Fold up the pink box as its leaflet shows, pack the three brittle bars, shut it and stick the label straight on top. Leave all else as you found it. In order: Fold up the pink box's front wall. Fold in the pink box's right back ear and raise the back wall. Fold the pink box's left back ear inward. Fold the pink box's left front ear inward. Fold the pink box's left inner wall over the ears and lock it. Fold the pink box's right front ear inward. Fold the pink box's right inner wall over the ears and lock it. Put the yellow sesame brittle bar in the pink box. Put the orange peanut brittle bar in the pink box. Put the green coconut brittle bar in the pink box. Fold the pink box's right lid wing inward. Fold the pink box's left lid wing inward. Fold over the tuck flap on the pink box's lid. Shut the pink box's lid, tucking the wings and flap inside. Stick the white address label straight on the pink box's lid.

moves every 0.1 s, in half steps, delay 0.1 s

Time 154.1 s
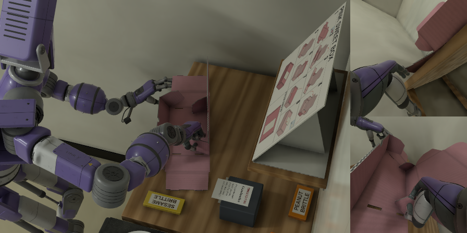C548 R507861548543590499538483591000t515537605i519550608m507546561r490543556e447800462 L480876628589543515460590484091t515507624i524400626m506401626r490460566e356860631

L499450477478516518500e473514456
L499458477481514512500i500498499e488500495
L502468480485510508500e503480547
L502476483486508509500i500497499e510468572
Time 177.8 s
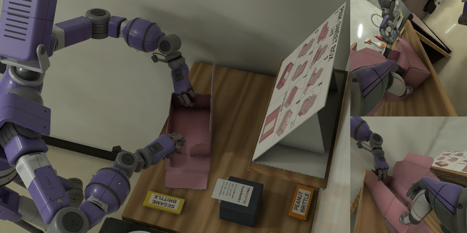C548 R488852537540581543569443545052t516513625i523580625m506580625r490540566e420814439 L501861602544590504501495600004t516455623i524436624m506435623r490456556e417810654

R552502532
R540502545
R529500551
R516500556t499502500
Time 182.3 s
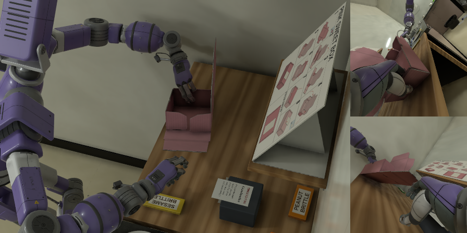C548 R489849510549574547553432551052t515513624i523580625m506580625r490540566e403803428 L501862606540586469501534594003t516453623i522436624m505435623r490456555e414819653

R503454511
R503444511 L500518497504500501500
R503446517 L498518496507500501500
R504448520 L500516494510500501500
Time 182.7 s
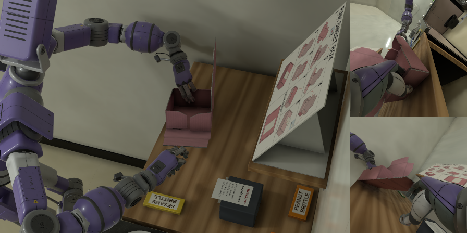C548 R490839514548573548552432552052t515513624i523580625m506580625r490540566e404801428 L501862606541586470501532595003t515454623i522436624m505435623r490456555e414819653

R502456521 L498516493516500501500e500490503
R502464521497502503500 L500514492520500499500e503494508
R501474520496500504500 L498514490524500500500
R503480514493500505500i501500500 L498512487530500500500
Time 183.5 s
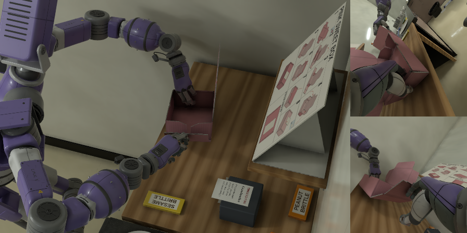C548 R490835520542579544555439557052t515513624i524579625m506580625r490540566e410792430 L501861603543590497501502600004t515455624i522437624m505436622r490457556e415812655

R509532525484484515500i500502500 L498518493527500500500t506460473
R511530529484482515500 L498520496520500502500
R511524526488484510500 L499520499514500502500
R508514518492490506500i500502500
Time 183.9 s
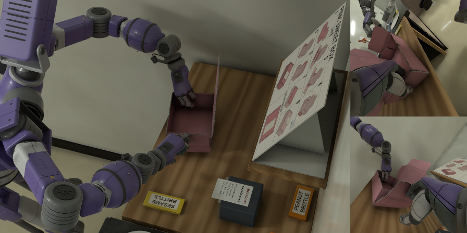C548 R491841526528588538552453571052t515513624i524580625m506580625r490540566e423781437 L501861602544589512501487599003t515455623i522436624m505436623r490457556e418808654

R505508507494496503500
hold
hold
hold
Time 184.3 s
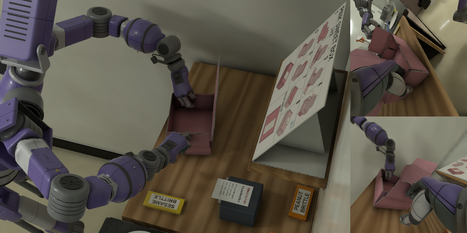C548 R491842526526589537552455573052t515513624i524580625m506580625r490540566e425779439 L501861602545589512501486599003t515454623i522436624m505436623r490457556e418808654

hold
Ri501502500 L499520507
R503500503
R502500504
hold
Ri500501500
hold
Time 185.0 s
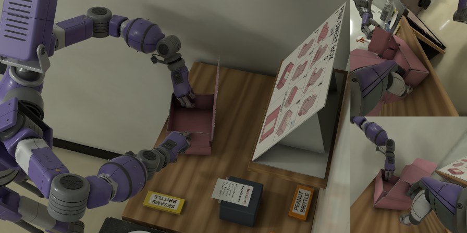C548 R491842527526589537552455573053t515513624i524581625m506580625r490540566e425779439 L501861602545589512501486599003t515454623i522436624m505436623r490457556e418808654

hold
R508492521497484503500t500496500i500506500m500505500
R514488540494472503500t500494500i500509500m500506500
R517494549493466505500i500509500e555458559
R516510545494466503500i500507500
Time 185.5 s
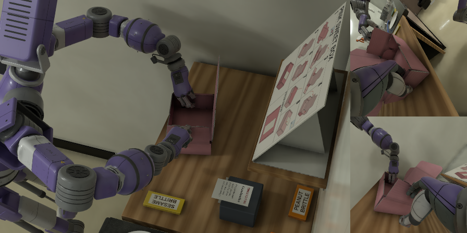C548 R493841532520590538542457580062t515509624i524586625m506585625r490540566e430775443 L501861602545589512501486599003t515454623i522436624m505436623r490457556e418808654

R517518540496466502500m500501500
R515526533496468502500e546516548
R514530532496470502500e538524541
R512536528493476502500i501503499e535530538
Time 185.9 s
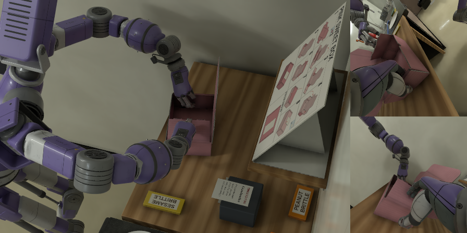C548 R495844539510592538522461589065t515507624i523588626m506586625r490540566e440773454 L501861601545589512501486599003t515454623i522436624m505436623r490457556e418808654

R509540525493486502500e527528530
R506536520492494500500i501501500e519524520
R503526511493500502500i500498500
Ri500496501m500502501
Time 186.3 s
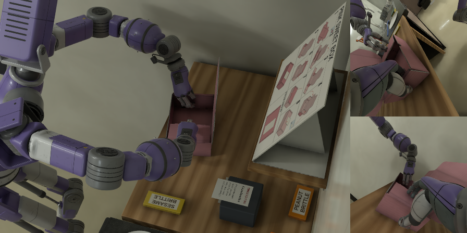C548 R496851544505594534514465593066t515507624i524590625m506586625r490540566e446779461 L501861601545589512501486599003t515454623i522436624m505436623r490457556e418808654

hold
Ri500498500
hold
Re497516492 Le499504499
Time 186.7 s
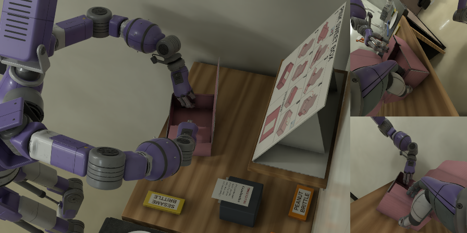C548 R496852544505594534515466593065t515507624i524586625m506587625r490540566e446779461 L501861602545589512501486599003t515454623i522436624m505436623r490457556e418808654

Re494530483 Le499504499
R501504501e492536482
Re494534486
Re491540483
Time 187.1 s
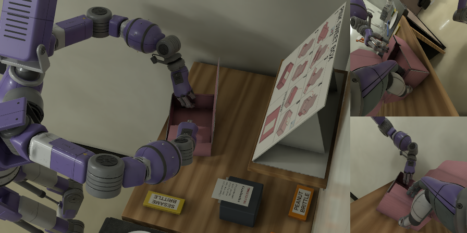C548 R496852544505594534515466593065t515507624i524586625m506587625r490540566e445784459 L501861602545589512501486599003t515454623i522436624m505436623r490457556e418808654

Re491542486
Re491540489
Re493540490
Re491544492 Le503502500
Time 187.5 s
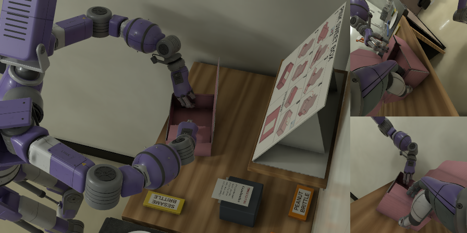C548 R496851544505594534515466593065t515507624i524587625m506588625r490540566e443794455 L501861602545589512501486599003t515454623i522436624m505436623r490457556e418808654

Re490546493
Re490544496
Rm500499500e490550499
Re490550502
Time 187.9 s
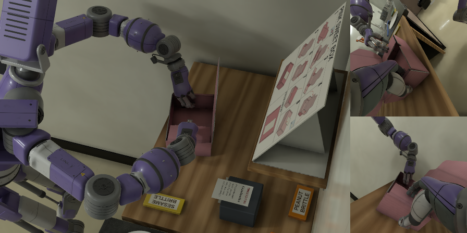C548 R496852544505594534515466593065t515507624i524587625m506588625r490540566e442801454 L501861602545589512501486599003t515454623i522436624m505436623r490456556e418808654

Rm500498500e490550505
Re489552509
Re489552512
Rm500498500e489554515
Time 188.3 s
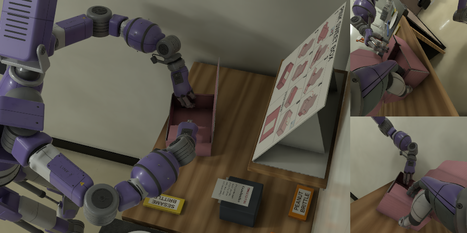C548 R496851544505594534515466593065t515507624i524587625m506588625r490540566e439814456 L501861602545589512501486599003t515454623i522436624m505436623r490456556e419807654

Re488556519
Re488556525
Re488556530
Re489558536
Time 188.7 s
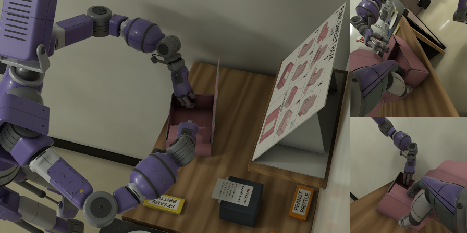C548 R496851544505594534515466593065t515507624i524587625m506587625r490540566e436826460 L501861602545589512501486599003t515454623i522436624m505436623r490456556e418808654

Rm501498500e489556541
Rt500501500i500499500e489554547
R502506504496500496500t500506500i500494500m500495500e491540536
R500510511488502489500e495520517
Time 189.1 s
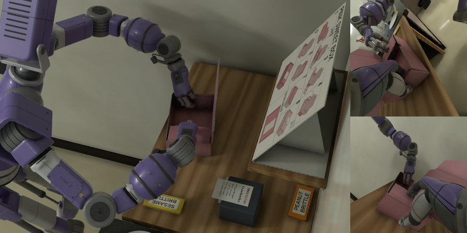C548 R496852544505594534515466593064t515507624i524586625m507586625r490540566e434835467 L501861602545589512501486599003t515454623i522436624m505436623r490456556e418807654

R499512516483502487500t500505500i500494500m500495500
R501514514483502487500t500504500i500495500m500495500
R499514513484504485500t500504500i500500501m500501500
R499514513484504485500t500504500i500502500m500502500
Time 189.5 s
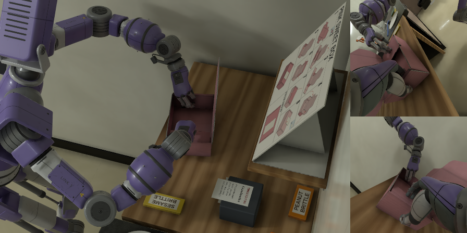C548 R496854546515596523514474596051t515514624i524579625m507580625r490540566e434837469 L501861602545589512501486599003t515454623i522436624m505436623r490456556e419808654

R499516513483504487500t500504500i500502500
R500516508483502487500t500504500
R499514504484502485500t500504500
R500514500484504485500
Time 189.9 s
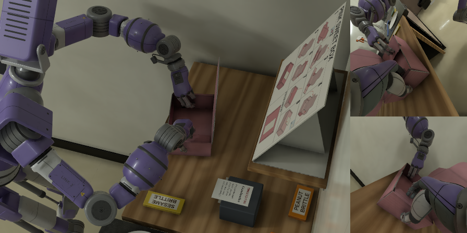C548 R496856547527596510514485598048t516519624i524582625m507583625r490540566e433838469 L501861602545589512501486599003t515454623i522436624m505436623r490456556e419808654

R499514499483504487500t499503500
R500516497483502487500t499503500
R500514497483502487500
R500514497483504487500t500503500
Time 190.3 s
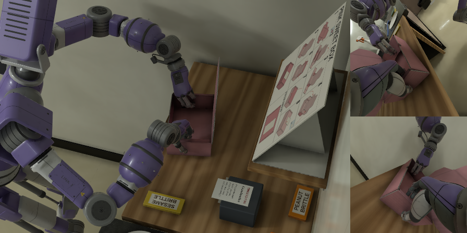C548 R496858546536593500515494599045t515522624i524582625m507583625r490540566e433838469 L501861602545589512501486599003t515454623i522436624m505436623r490456556e419808654

R500510497488502489500t500503500
R500508494
R501506493t500503500
R501504493i500499500
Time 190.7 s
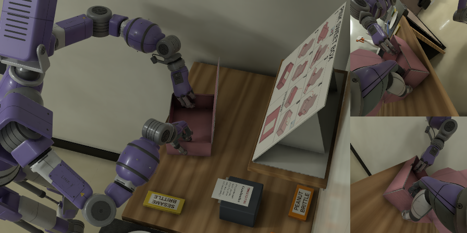C548 R496860545542591494516500599042t515525624i524583625m507583625r490540566e433838469 L501861602545589512501486599003t515454623i522436624m505436623r490456556e419808654

Rt500502500i500499500
R501502496t500502500i500499500e497506503
Rt500502500i500499500e497508506
Rt500502500i500499500
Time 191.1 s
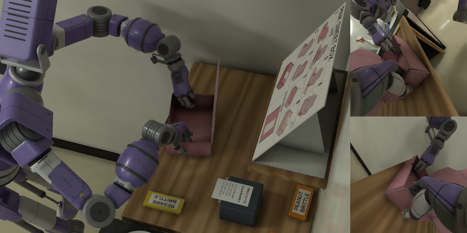C548 R496860544542591494516499599041t515528624i524585625m507583625r490540566e432839468 L501861602545589512501486599003t515454623i522436624m505436623r490456556e418808654

Rt500502500i500499500
Rt500502500i500499500
Rt500502500
Rt500502500i500499500
hold
Rt500502500
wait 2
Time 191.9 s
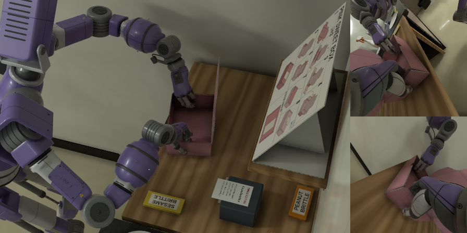C548 R496860544542591494516500599036t515533624i524586625m507583625r490540566e432839468 L501861602545589512501486599003t515454623i522436624m505436623r490456556e419808654

Rt499502500
hold
Rt500502500
Rt500502500
Rt500502500
Rt500502500
Rt501505498i500495500m500496499r500500499
Rt503521491i499486500m499487498r500500497
Rt505535481i498478498m499480495
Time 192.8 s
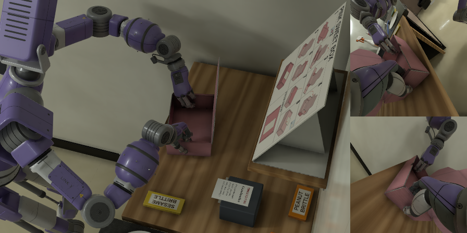C548 R496860544542591494516500599032t515537624i524585625m507582625r490540566e432839468 L501861602545589512501486599003t515454623i522436624m505436623r490456556e419808654

Rt506538477i498477496m499480494r500500497
R502500504500500500500t506536479i499481496m500483495r500500497
hold
Rt505535479i499484496r500500497
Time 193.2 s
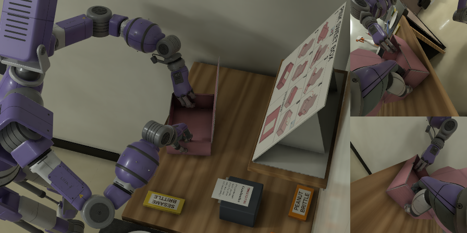C548 R496860543542591493516500599016t515543622i523575625m506574623r490540562e431839468 L501861602545589513501485599003t515454623i522436624m505436623r490457556e418808654

Rr500501497
Rt505534478i498488497m499488496
Rr500501497
Rt504534478
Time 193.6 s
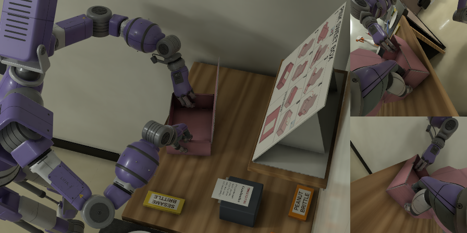C548 R496860543542591492516501599010t516544622i523570624m506570623r490542559e431839468 L501861602545589513501485599003t514454623i522436624m505436623r490457556e418808654

Rr500501498
Rr500500498
hold
R502498507
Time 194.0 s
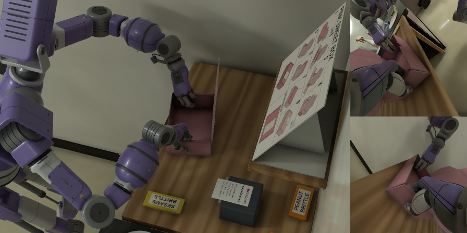C548 R496860543541591492516501599009t516545622i523569624m506569623r490544557e432839468 L501861602545589513501485599003t514454623i522436624m505436623r490457556e418808654

R502498504
R501496501t504533479
R500496500
Rt503536478i499486496m500485495
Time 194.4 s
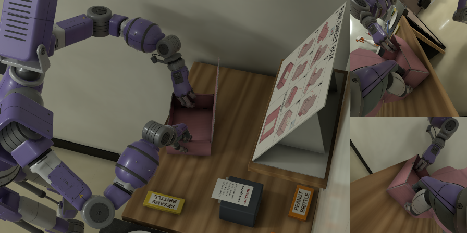C548 R496860542542591492516501599009t516545622i523570624m506569623r490544557e431839468 L501861602545589513501485599003t514454623i522436624m505436623r490457556e418808654

hold
hold
hold
hold
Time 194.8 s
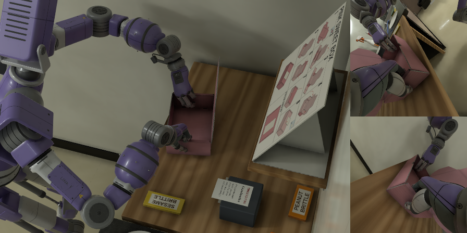C548 R495860542542591492516501599005t516547622i523567624m506568624r490544557e431839467 L501861602545589513501485599003t514454623i522436624m505436623r490457556e418808654

hold
R503508500t503537477i499488496m499486494
R501516496
R501518496
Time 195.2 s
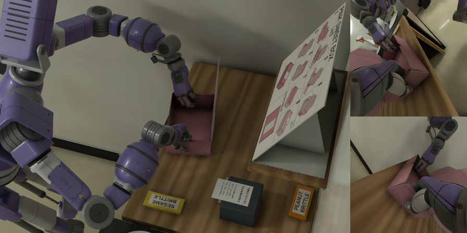C548 R495860542542590493516500599003t516548622i523566624m506567624r490544557e431839467 L501861602545589513501485599003t514454623i522436624m505436623r490456556e418808654

R503524497t503536476m499485494
R503528497
R503530497t506537475i499485495m500484493
R503530497
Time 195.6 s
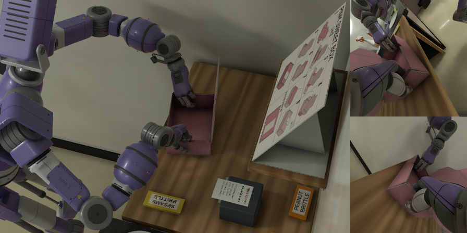C548 R495860542543590494516499599003t515548623i523566624m506567624r490544558e430839467 L501861602545589513501485599003t514454623i522436624m505436623r490456556e419808654

hold
hold
R504520496t504532481i498489497m499487495 L503514500t506467480i499515495m500512495
R507512493499502504500t503527485i499492498m499490496 L510508495t505472485i500512497m501509497
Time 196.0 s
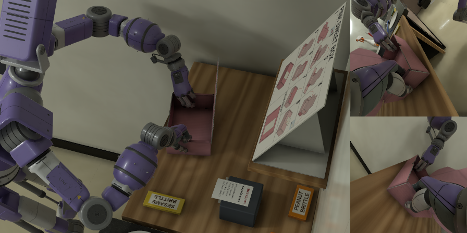C548 R495860542543590494516499599003t516548623i523566624m507567624r490544558e430840467 L501861602545589513501485599003t514454623i522436624m505436623r490456556e419808654

R522510479t503523488i499494499m499492497 L528508485503502503500t504475487i500510497m501507498
R540510466500504503500t502520490i499494499m499492497 L546508471501504501500t503477489i500509498m500506499
R552510458500506503500t501518491i499495498m499493497 L557510462t502479490i499508498m500505499
R554510457499506501500t501517492i499495498 L559510460501502501500t502481491
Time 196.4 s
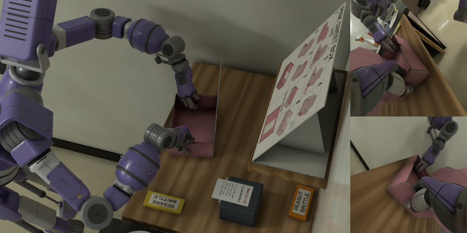C548 R500860538542590493517500599004t516549623i523568625m507568624r490544557e431838466 L507861598544589512503485599004t515455623i523436624m506435623r490457556e426808647

R554510457500506500500t501516493i500495499m499493498 L561510458501504501500i499508498m500504498
R552510458t501515493i500496499m500494498 L558510461503504500500t502482492i500507498m500504499
R551510460501506501500t501514493 L557510462503504500500t502483492
R545510463t501514494 L552510464
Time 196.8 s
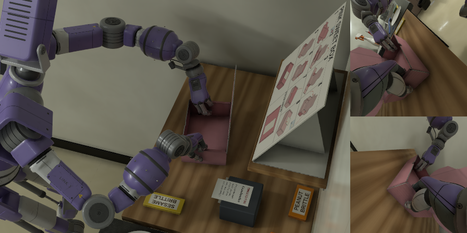C548 R511860530542590492520500598005t516549623i523568624m506569624r490543557e434835466 L519861590544589511505485599004t515455623i523436624m506435623r490457556e435808632

R533510473499504501500 L536510476
R518510484 L519510488t501483493i499506499m500503499
hold
hold
